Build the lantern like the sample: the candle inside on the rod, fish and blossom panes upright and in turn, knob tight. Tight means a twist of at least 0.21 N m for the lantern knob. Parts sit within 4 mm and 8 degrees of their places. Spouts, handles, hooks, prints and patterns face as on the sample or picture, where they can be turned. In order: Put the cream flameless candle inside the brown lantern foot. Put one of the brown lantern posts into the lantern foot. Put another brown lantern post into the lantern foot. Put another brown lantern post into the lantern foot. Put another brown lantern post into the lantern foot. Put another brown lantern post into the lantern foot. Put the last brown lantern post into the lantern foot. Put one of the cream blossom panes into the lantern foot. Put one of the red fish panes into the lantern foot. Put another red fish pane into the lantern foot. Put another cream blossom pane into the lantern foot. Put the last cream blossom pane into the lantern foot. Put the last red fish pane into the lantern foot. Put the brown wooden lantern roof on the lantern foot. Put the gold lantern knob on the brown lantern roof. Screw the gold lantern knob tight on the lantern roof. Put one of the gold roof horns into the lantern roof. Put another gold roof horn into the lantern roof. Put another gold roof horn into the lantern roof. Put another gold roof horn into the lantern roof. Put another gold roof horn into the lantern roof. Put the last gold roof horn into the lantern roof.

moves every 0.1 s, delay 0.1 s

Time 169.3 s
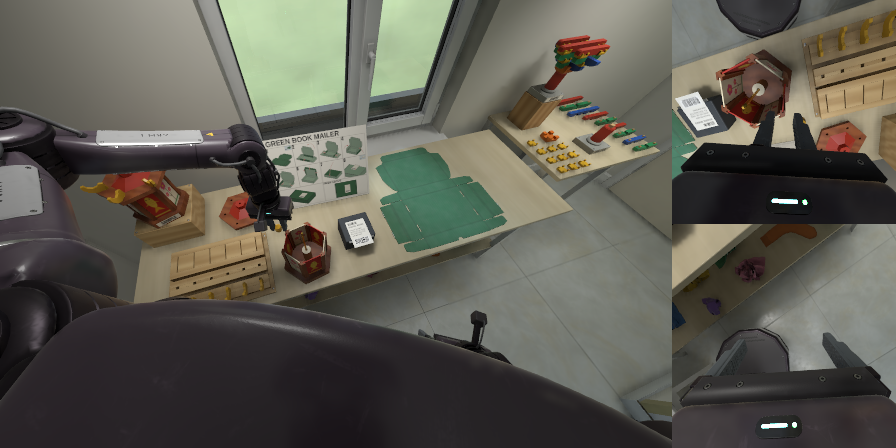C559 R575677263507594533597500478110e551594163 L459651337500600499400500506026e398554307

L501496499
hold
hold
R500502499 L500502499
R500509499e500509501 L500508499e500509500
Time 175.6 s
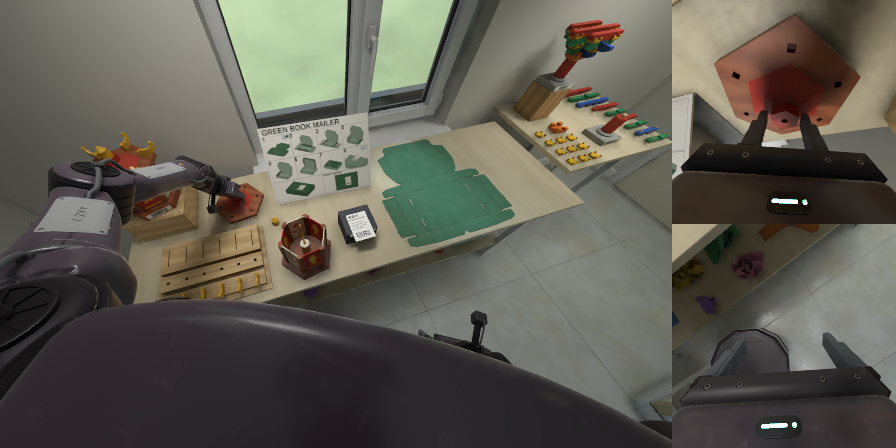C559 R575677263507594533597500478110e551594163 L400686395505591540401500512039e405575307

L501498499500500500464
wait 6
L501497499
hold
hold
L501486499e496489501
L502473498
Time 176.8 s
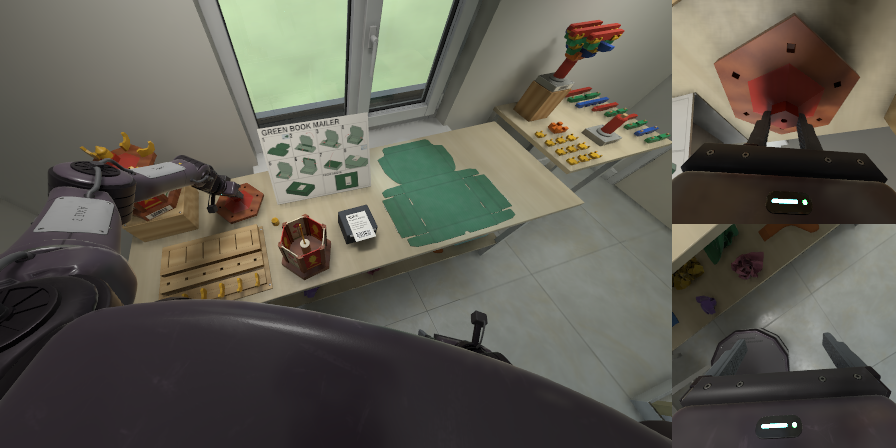C559 R576677263507594533597500478110e551594163 L400686395505592540401500512036e405575307

L503459497501501500500
L506448494501502500500
L512441490500504500500
L519441486500507500500
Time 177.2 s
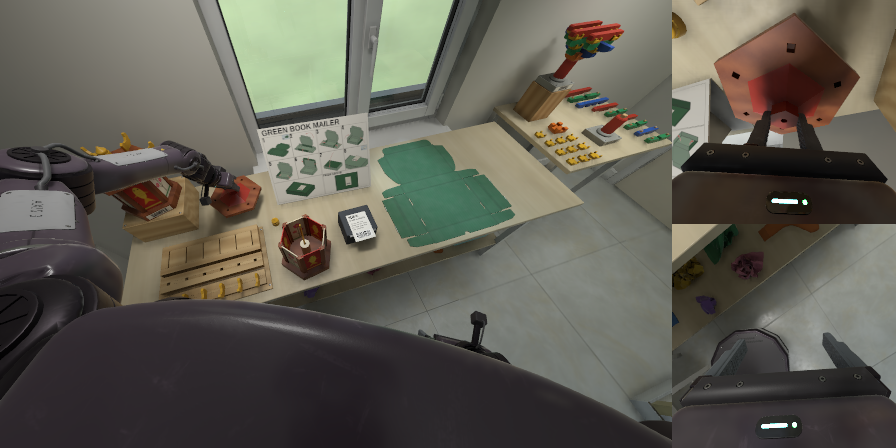C559 R576677263507594533597500478110e552594163 L402670394505591541401500513036e396564302

L527444481500510500500e479476477
L533449476500512500500e482481477
L539457471500514500500e485488477
L543464467500515499500e489493480
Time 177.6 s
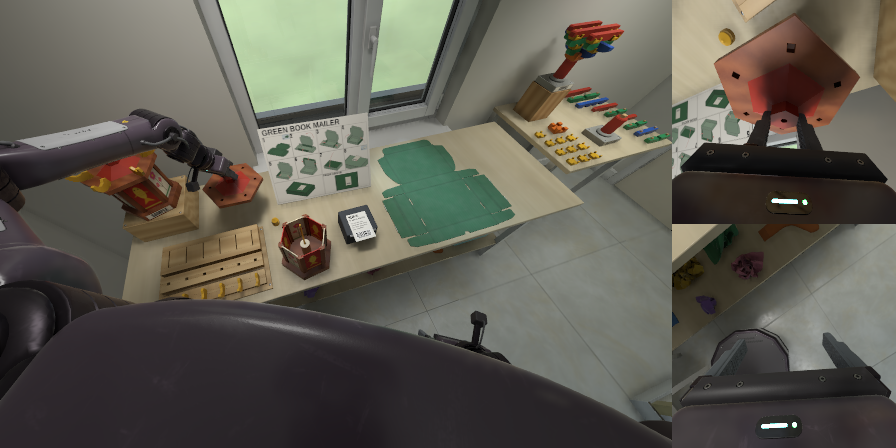C559 R576677263507594533597500478110e552594163 L412647386511591539404500527036e386553292

L546471464500517499500e491496483
L549476463500518500500e493498488
L550481461500518500500e496499491
L551485461500519500500e498498496
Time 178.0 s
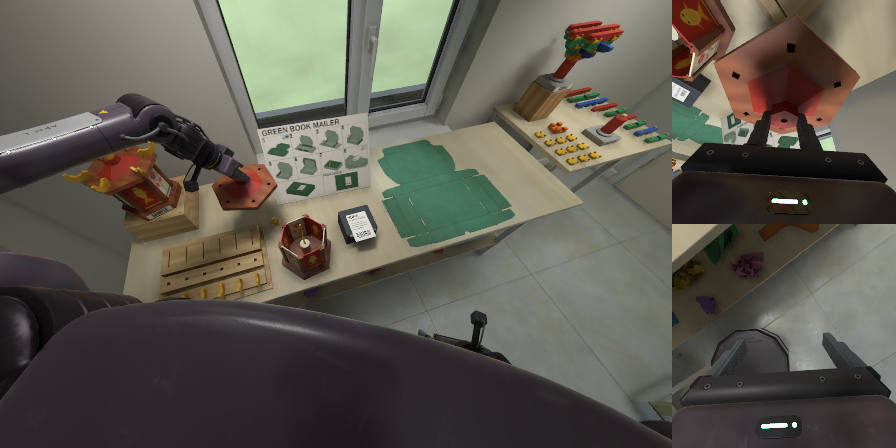C559 R576677263507594533597500478110e552595163 L432634371520591536413500549036e382551285

L552487460500519500500e500498500
L552487460500519500500e502497504
L551488460500519500500e505496509
L551489460500519499500e507496512
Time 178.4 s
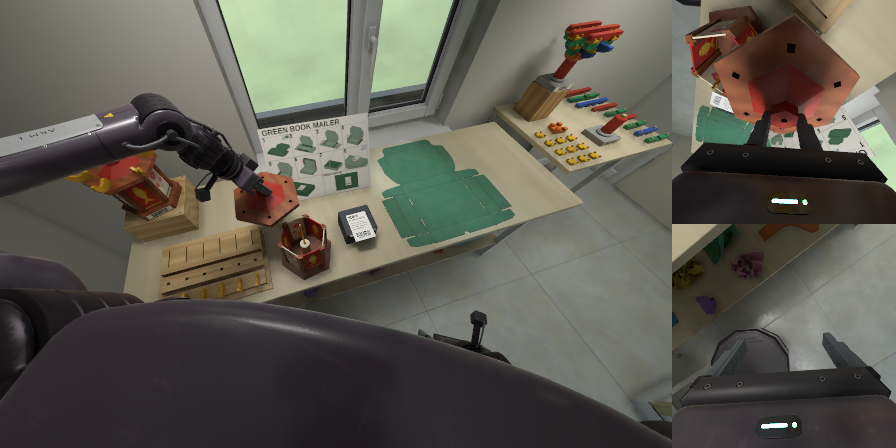C559 R575677263507594533597500478110e551595163 L453628354529591529430499572036e381550284

L546492463500517499500e510496515
L539495468500514500500e510495516
L526500478500510500500
L514505488500506500500
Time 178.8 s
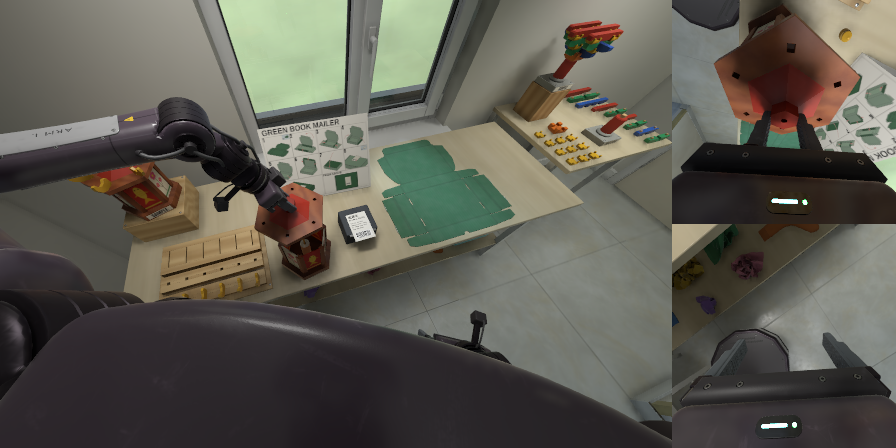C559 R575677264507594533597500478110e551595163 L473625339535591520451500587036e385548290

L506510494
L502512498
L500508499
hold
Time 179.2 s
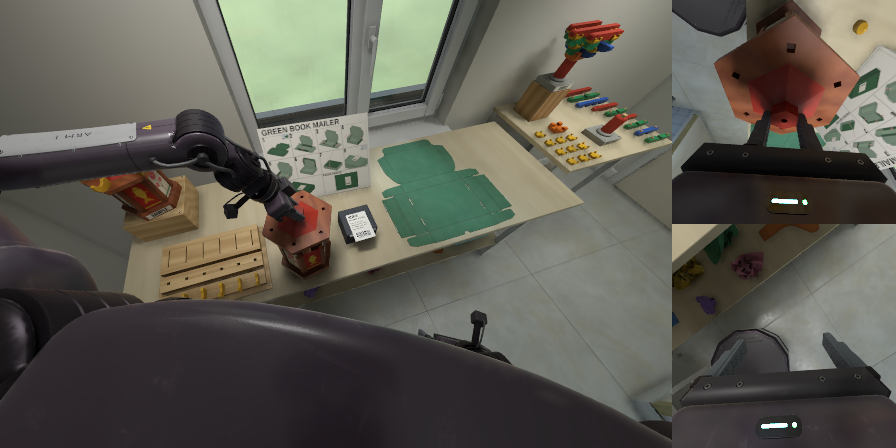C559 R575677263507594533597500478110e551594163 L477630336536591518455500590036e386549293

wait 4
L500499499
hold
hold
hold
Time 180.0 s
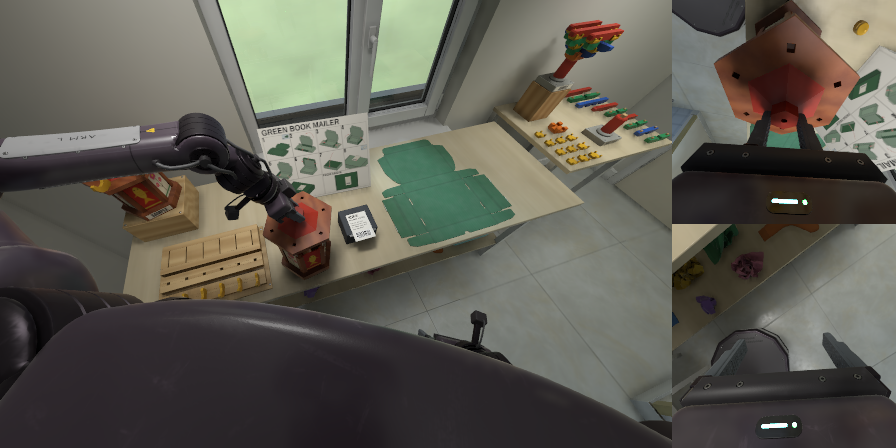C559 R575677263507594533597500478110e551594163 L477631336536591518455500589036e386549293

hold
L500499498
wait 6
L501500499
L500502499500500499500
L500503499
L500501499
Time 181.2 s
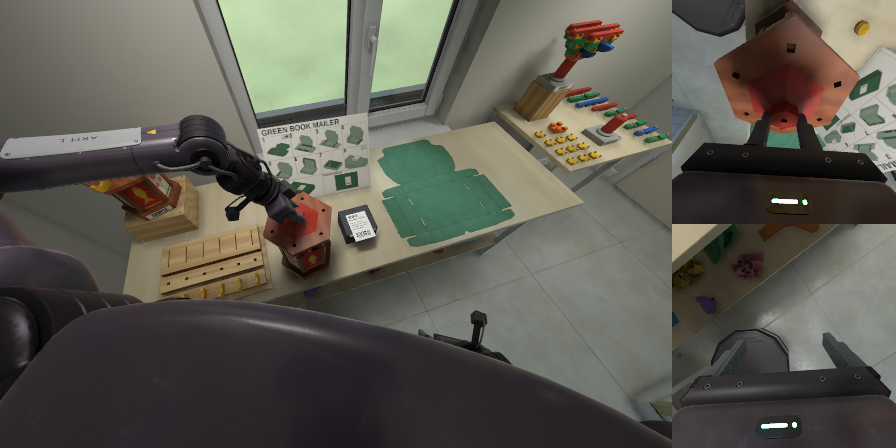C559 R575677263507594533597500478110e551594163 L477632336537591518455500589036e386549293

L501501499
L501502499
L501502499
L500502499
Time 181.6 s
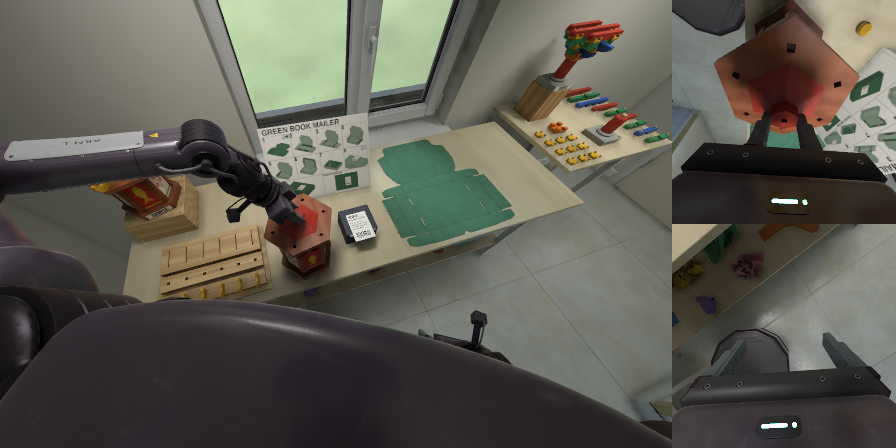C559 R575677263507594533597500478110e551594163 L477633336537591518455500589036e386550293

L500503499
L500503499
L500502499
hold
